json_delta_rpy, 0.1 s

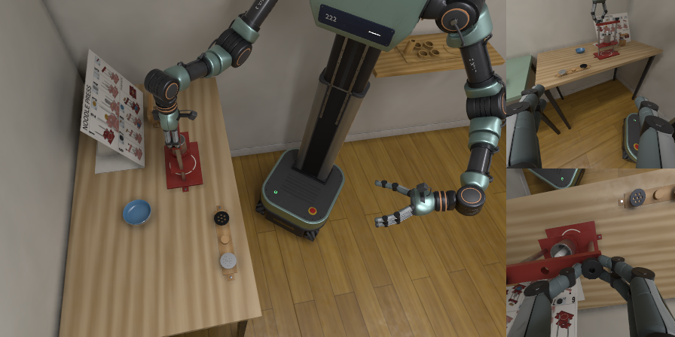R 585 -366 271, 1 0 -100, 83 56 0, 19, tips 0 -19 145, 12 18 146, -12 17 146. L 445 302 254, 29 -86 -41, -96 -27 -11, 126, tips 0 75 145, 12 -74 147, -12 -74 147. Base. Camera 1066 151 1152, -49 -23 -84, -49 87 5

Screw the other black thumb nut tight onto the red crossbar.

{"right": {"position": {"x": -0.1, "y": 0.7, "z": 0.0}, "rotation": {"roll": 0.2, "pitch": -0.1, "yaw": -11.7}, "grip": 0.04}}
